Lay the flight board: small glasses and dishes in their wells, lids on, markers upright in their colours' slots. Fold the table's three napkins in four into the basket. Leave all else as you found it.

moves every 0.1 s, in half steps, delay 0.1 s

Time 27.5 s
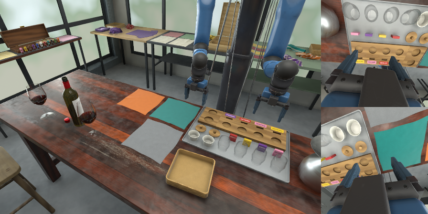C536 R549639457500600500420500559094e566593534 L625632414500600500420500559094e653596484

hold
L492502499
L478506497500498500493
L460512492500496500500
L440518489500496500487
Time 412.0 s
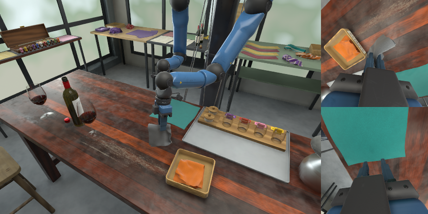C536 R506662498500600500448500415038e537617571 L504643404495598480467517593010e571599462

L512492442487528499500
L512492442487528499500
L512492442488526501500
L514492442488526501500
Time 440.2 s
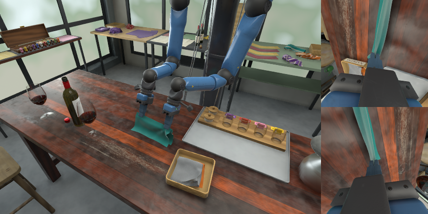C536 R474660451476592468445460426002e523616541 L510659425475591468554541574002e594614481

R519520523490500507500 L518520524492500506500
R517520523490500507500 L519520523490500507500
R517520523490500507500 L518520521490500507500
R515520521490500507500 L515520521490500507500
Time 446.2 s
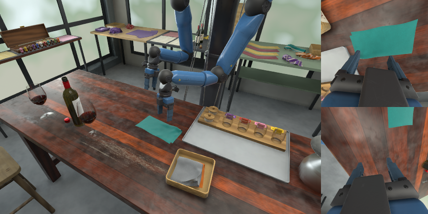C536 R484649512485597479443474422069e551614575 L506658446497599487442509581082e583611481

L479500498511472502500
L479498498510472500504
L479498498512472499500
L482500499510474500500
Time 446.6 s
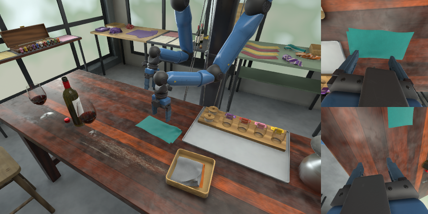C536 R484649512485597479443474422069e551614575 L502658446500600496426502567090e577607478

L490500500506484501500
hold
hold
hold
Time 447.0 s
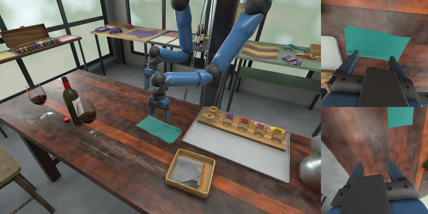C536 R484649512485597479443474422069e551614575 L500658446500600500419500559090e574605476

hold
L498510501
L500524503
L499536506
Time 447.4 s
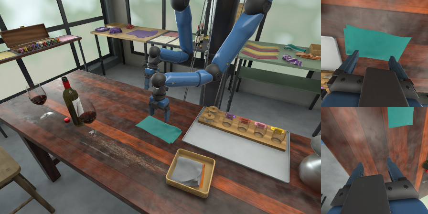C536 R484649512485597479443474422069e551614575 L500660446500600500420500559090e574605476

L500542507
L499544506500502500500
L499540506
L498530504
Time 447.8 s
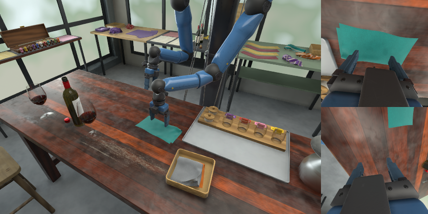C536 R484649512485597479443474422069e551614575 L499669447500600500420500560090e574605476

L500522503
L501516502
L500516500
L500516500
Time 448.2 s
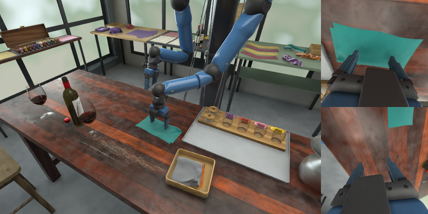C536 R484649512485597479443474422069e551614575 L499674448500600500420500560090e573605476

L500514500
L500514500
L500512500
L500508500
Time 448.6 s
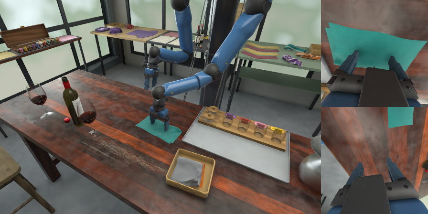C536 R484649512485597479443474422069e551614575 L499678448500600500420500560090e573604476

hold
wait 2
L500504500
L500508500
L500508500
